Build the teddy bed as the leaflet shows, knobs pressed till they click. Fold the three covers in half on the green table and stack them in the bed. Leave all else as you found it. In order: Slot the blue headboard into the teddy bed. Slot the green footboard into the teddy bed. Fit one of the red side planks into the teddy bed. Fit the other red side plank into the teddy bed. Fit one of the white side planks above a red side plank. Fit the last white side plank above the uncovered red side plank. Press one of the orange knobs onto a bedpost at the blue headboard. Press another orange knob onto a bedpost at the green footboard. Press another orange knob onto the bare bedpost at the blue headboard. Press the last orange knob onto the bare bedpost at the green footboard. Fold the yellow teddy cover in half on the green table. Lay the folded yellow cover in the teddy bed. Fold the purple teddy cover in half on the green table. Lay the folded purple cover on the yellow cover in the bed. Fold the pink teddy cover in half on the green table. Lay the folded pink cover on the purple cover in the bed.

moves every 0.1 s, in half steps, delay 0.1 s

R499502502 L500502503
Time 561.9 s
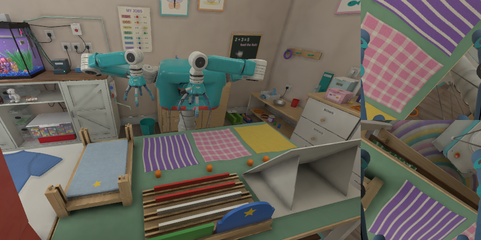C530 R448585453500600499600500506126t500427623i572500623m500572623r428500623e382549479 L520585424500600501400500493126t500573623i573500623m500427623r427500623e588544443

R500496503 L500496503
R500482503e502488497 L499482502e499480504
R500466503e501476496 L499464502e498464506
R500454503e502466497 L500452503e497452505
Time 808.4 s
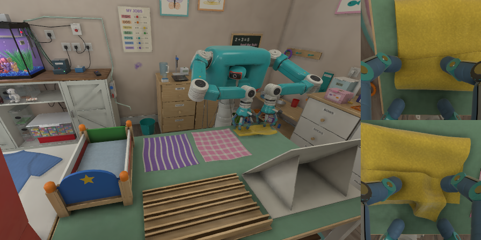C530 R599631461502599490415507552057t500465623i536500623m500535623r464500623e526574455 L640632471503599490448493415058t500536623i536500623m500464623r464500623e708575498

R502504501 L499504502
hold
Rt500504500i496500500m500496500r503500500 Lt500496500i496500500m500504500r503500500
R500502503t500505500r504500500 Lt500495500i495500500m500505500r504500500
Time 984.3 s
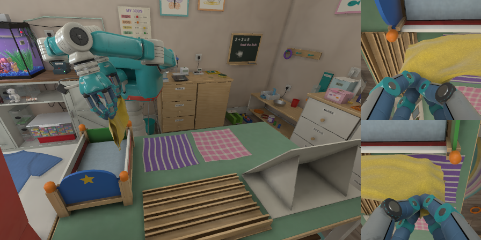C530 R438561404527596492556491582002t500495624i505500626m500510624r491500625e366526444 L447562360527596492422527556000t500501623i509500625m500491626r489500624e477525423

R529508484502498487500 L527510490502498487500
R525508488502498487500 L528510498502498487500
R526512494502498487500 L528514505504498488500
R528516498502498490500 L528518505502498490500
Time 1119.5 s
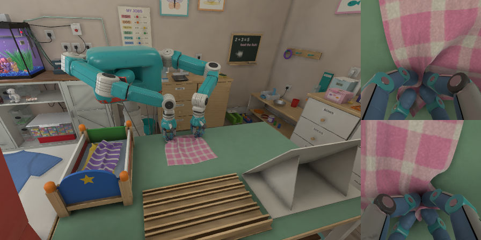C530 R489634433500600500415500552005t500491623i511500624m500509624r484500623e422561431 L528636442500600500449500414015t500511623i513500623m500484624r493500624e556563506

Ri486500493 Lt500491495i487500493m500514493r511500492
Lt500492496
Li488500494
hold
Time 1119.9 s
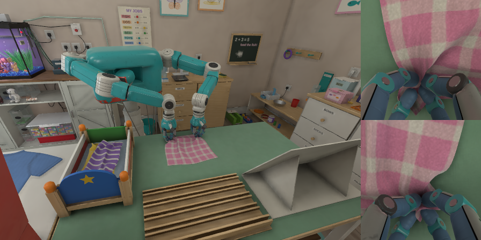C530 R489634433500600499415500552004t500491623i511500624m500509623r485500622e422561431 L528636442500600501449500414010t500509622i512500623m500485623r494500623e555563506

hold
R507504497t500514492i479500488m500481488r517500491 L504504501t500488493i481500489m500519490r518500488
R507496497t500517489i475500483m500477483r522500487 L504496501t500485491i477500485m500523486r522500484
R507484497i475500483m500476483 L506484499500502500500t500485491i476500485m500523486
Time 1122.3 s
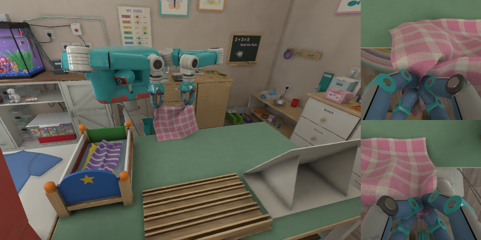C530 R473590444500600500415500552000t500495621i508500623m500509623r487500621e409531418 L512591453500600500448500415007t500507622i510500622m500487622r495500622e559540511

R479496547 L479498547
R481498551 L480500549e497484500
R482500546 L481500548e499482502
R485504538 L485504538
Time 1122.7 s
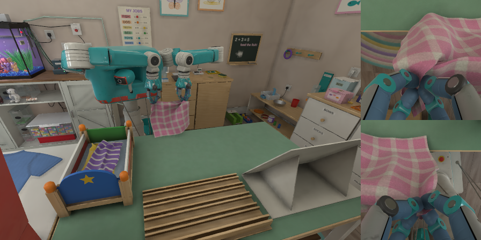C530 R467588454500600500415500552000t500495621i508500623m500509623r487500621e408528418 L507590463500600500448500415007t500507622i510500622m500487622r495500622e560538515

R488510528 L489512526
R492520519 L491524516
R495536511 L495538511
R498538506 L498538506
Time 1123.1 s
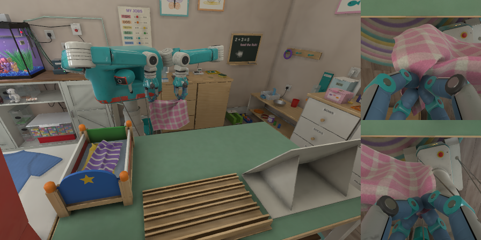C530 R464590461500600500415500552000t500495621i508500623m500509623r487500621e409528418 L503592470500600500448500415007t500507622i510500622m500487622r495500622e561538518

R500532503 L499532502
R503520500 L500522500
R504510498
hold
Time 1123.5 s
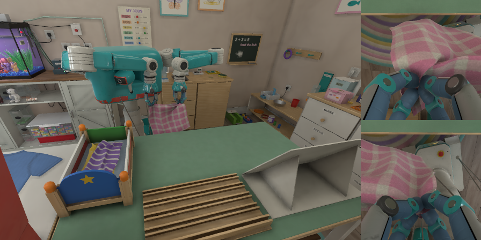C530 R463596462500600500415500552000t500495621i508500623m500509623r487500621e409531418 L502598471500600500448500415007t500507622i510500622m500487622r495500622e561542517

hold
hold
hold
hold
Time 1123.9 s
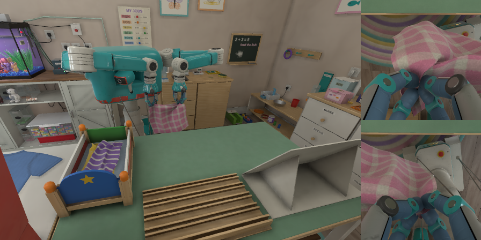C530 R463597462500600500415500552000t500495621i508500623m500509623r487500621e409532418 L502598471500600500448500415007t500507622i510500622m500487622r495500622e561542517

L506502499
hold
hold
hold
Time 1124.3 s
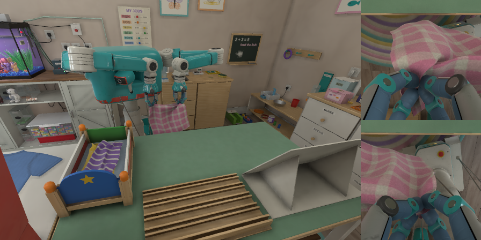C530 R463597462500600500415500552000t500495621i508500623m500509623r487500621e409532418 L502598471500600500448500415007t500507622i510500622m500487622r495500622e561542517

hold
R503502500
hold
hold
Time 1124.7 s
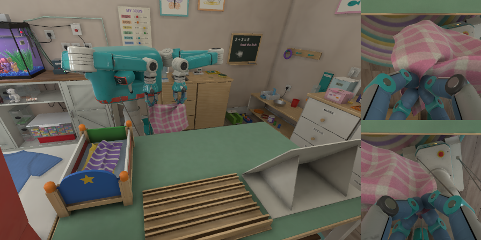C530 R463597462500600500415500552000t500495621i508500623m500509623r487500621e409532418 L502598471500600500448500415007t500507622i510500622m500487622r495500622e561542517

hold
hold
hold
hold
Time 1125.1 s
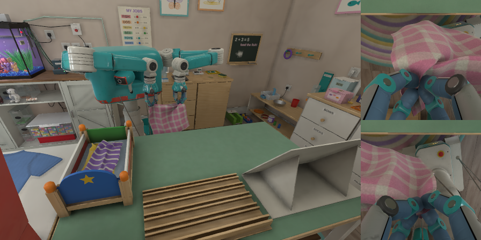C530 R463597462500600500415500552000t500495621i508500623m500509623r487500621e409532418 L502598471500600500448500415007t500507622i510500622m500487622r495500622e561542517

hold
hold
hold
hold
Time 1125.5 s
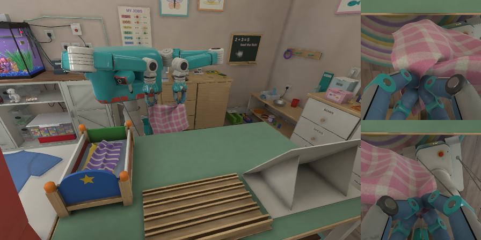C530 R463597462500600500415500552000t500495621i508500623m500509623r487500621e409532418 L502598471500600500448500415007t500507622i510500622m500487622r495500622e561542517

hold
hold
hold
hold
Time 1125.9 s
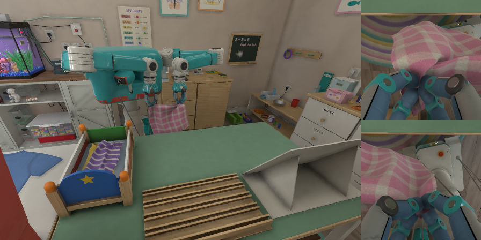C530 R463597462500600500415500552000t500495621i508500623m500509623r487500621e409532418 L502598471500600500448500415007t500507622i510500622m500487622r495500622e561542517

hold
hold
hold
hold
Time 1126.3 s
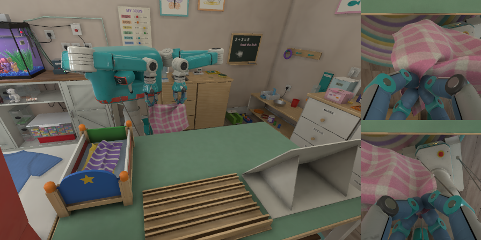C530 R463597462500600500415500552000t500495621i508500623m500509623r487500621e409532418 L502598471500600500448500415007t500507622i510500622m500487622r495500622e561542517

hold
R503508495 L505508496
R506514492 L506514492
R508520486 L508520486
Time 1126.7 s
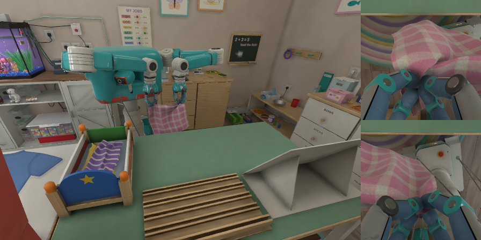C530 R463597462500600500415500552000t500495621i508500623m500509623r487500621e409532418 L502599471500600500448500415007t500507622i510500622m500487622r495500622e561542517

R507524483 L508524481
R508528479 L506528477
R508528474 L508530474
R509526470 L510528473
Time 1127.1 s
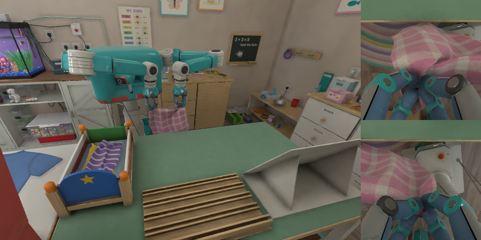C530 R464602458500600500415500552000t500495621i508500623m500509623r487500621e409535417 L503603467500600500448501415007t500507622i510500622m500487622r495500622e560545515

R509524470 L509526470
R509522470497500500500 L509522470498500499500
R510522468 L510520468
R511520466498500499500 L511520466497500500500
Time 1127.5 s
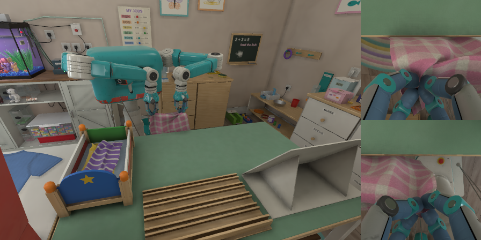C530 R465607452500600500415500552000t500495621i508500623m500509623r487500621e408538416 L504608461501600500448500415007t500507622i510500622m500487622r495500622e559549511

R512518462498500499500 L513520465497500500500
R512516462497500500500 L513516465
R514514463497500500500 L511514464498500499500
R514512463 L512512462496500499500
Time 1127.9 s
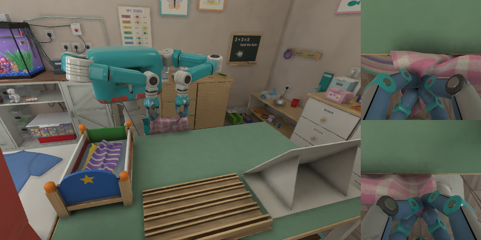C530 R467610444500600498415501552000t500495621i508500623m500509623r487500621e406540414 L506612454501600499448499415007t500507622i510500622m500487622r495500622e557551507

R512510462498500499500 L512508462
R512506462496500499500 L514506463
R512504462 L512504462498500499500
R512504462497500500500 L512504462496500499500
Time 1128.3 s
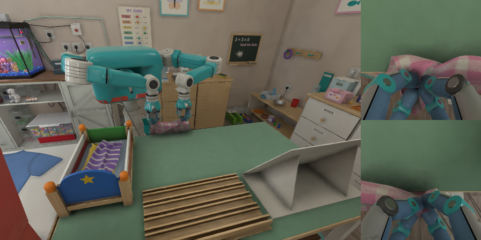C530 R469612436501600496415503552000t500495621i508500623m500509623r487500621e405542414 L508613445501600497448498415007t500507622i510500622m500487622r495500622e555553504

R512504462 L511504464
R512504462496500499500 L511502464497500500500
R512504462 L512502462497500498500
R512504462498500499500 L512504462497500498500
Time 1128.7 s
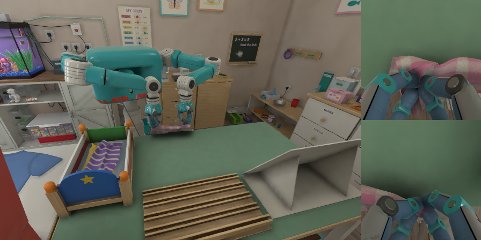C530 R471612428501600494415504552000t500495621i508500623m500509623r487500621e405542413 L510614437501600495448496415007t500507622i510500622m500487622r495500622e553554500

R513504460498500499500 L512504462497500500500
R513502460496500499500 L512504462497500500500
R512504462496500499500 L512504462496500499500
R513504460496500499500 L513504460494500498500
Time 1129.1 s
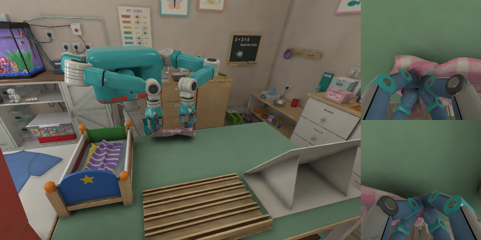C530 R473612420502600492415506552000t500495621i508500623m500509623r487500622e405543413 L512614429502600493448495415007t500507622i510500622m500487622r495500622e550554495

R514506459494500498500 L513504460
R513506460493500500500 L512506462496500499500
R512508462494500501500 L511508464494500498500
R511514466496500499500 L510516468
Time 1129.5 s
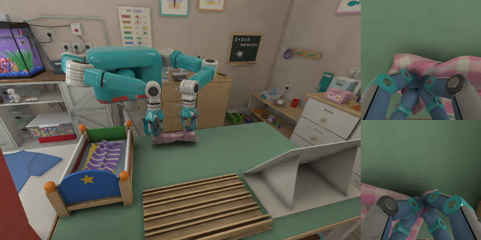C530 R475613411503599488415508552000t500495621i508500623m500509623r487500622e406544414 L514614421503599489448492415007t500507622i510500622m500487622r495500622e547555491

R510522473 L510524473
R508530481500500500500 L507530483
R506532495502500501500 L505530493
R501526508503500502500 L503524510502500501500
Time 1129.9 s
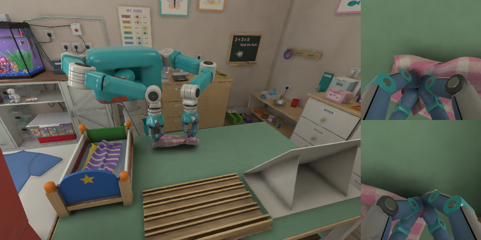C530 R476617406503599487415510552000t500495621i508500623m500509623r487500622e407547415 L515618415503599488448491415007t500507622i510500622m500487622r495500622e544557488

R499518519504500501500 L498518520504500501500
R498512520 L497514522504500501500
R498508516502500501500 L499510519
R501504508 L502506511
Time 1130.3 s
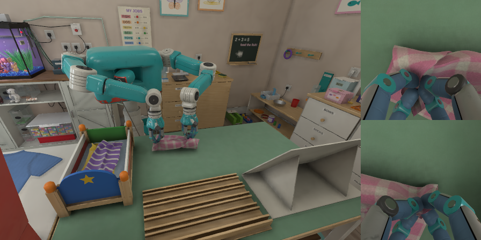C530 R475620409503599489415508552000t500495621i508500623m500509623r487500622e407549414 L515622418503599490448493415007t500507622i510500622m500487622r495500622e545559489

L502504504
hold
hold
R504502501500502500500 L504504498502502501500
